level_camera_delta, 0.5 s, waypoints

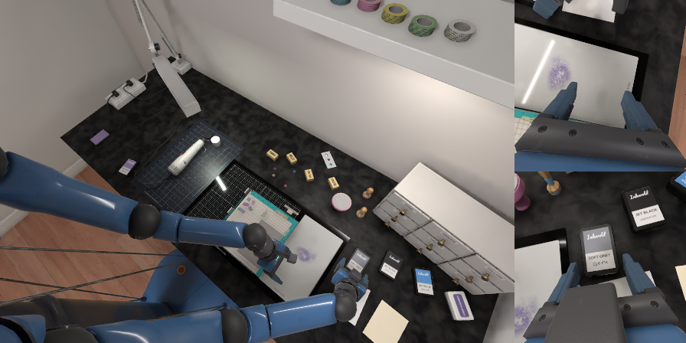R 281 960 116, 43 76 50, 76 0 -65, 76. L 39 915 116, 41 87 -29, -57 0 -82, 76. Camera 985, -5 88 48, 100 6 0

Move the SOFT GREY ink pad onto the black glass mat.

R502508502499500501500 L500500500
